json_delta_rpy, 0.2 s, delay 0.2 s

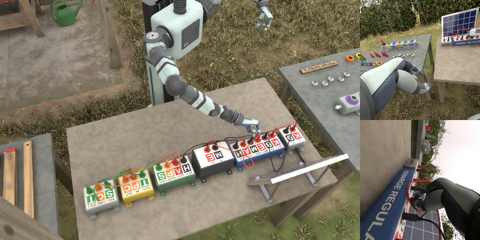R 697 -144 79, 75 -20 -63, 47 84 28, 0, tips 10 31 104, 14 47 105, 5 38 53, -9 36 46. L 347 373 254, 6 -54 -84, -99 -12 0, 14, tips 13 -21 105, 12 -58 105, 6 -37 63, -8 -34 56. Base. Camera 907 -945 1238, -39 43 -81, 74 67 0

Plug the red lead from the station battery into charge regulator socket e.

{"right": {"position": {"x": 0.2, "y": 0.8, "z": 1.6}, "rotation": {"roll": -1.5, "pitch": 0.9, "yaw": 0.1}, "thumb": {"thumb_x": -0.9, "thumb_y": -3.1, "thumb_z": 0.5}, "index": {"index_x": -0.7, "index_y": 3.9, "index_z": 0.6}}}
